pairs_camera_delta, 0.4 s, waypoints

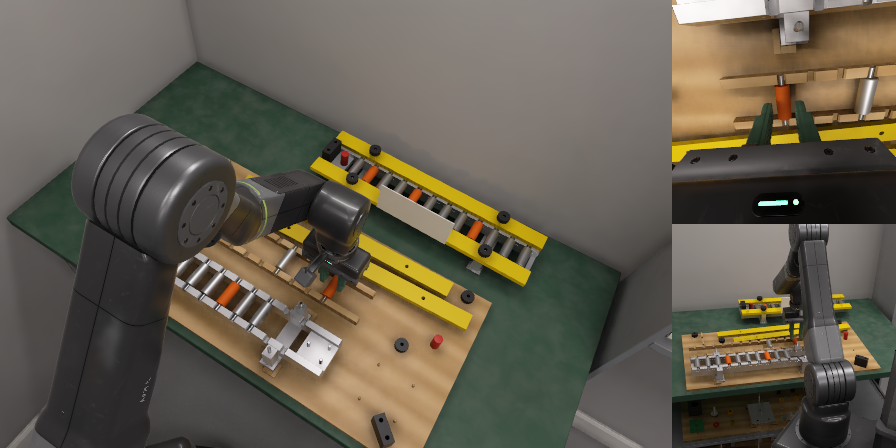R -6 105 948, -6 54 84, -85 -47 24, 26. Base. Camera 905, 6 -54 -84

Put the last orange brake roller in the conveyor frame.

position x=+0 y=+12 z=+18 | base forward=+0 left=+0 turn_left=+0.0
